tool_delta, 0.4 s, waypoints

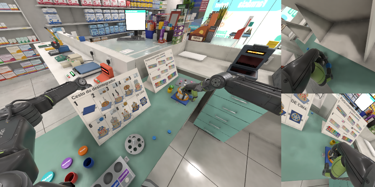R 304 427 447, 0 100 0, -41 0 91, 16, tips 17 25 107, 17 69 108, 6 44 74, -10 40 66, -21 39 60. L -278 533 496, 0 100 0, -96 0 -28, 7, tips 17 -31 106, 18 -62 108, 7 -45 64, -10 -41 58, -21 -41 52. Base. Camera 549, 0 66 76, 100 0 0

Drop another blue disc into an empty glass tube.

R500500500500500500501t500499500i500500500m500500500r500500500l500500500 L491469416500500498493t500497499i500504498m500500500r499499499l501501501 B500500500
